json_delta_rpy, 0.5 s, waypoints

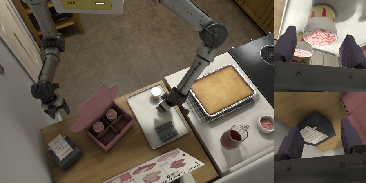R 434 -159 161, 23 23 -95, -27 95 17, 66. L 329 372 70, -21 -23 -95, 75 -67 0, 76. Base. Camera 888 240 1242, -48 -2 -88, -3 100 0

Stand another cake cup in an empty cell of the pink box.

{"right": {"position": {"x": -0.1, "y": 0.3, "z": 0.0}, "rotation": {"roll": 0.0, "pitch": 0.1, "yaw": 0.0}}, "left": {"position": {"x": -0.3, "y": 0.3, "z": -18.8}, "rotation": {"roll": 0.1, "pitch": -0.1, "yaw": 0.0}, "grip": 0.78}, "base": {"forward": -0.2, "left": -0.2, "turn_left": 0.0}}
